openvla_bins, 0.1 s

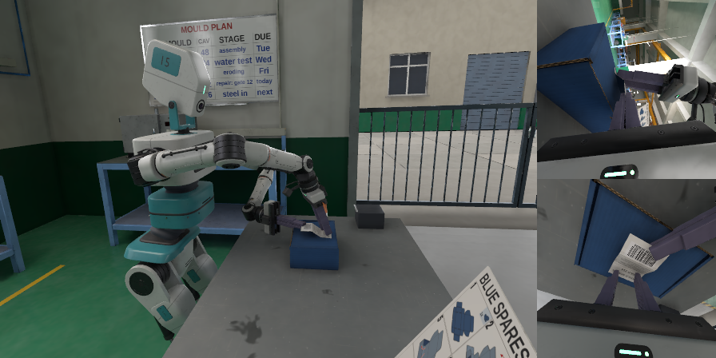R 208 181 1113, 37 89 28, -19 -23 96, 36. L 124 172 1138, 78 12 -62, -3 -97 -23, 0. Base. Camera 544, -4 -97 -23

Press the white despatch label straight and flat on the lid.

128 131 129 128 128 128 72 128 128 128 128 128 128 1 128 128 128
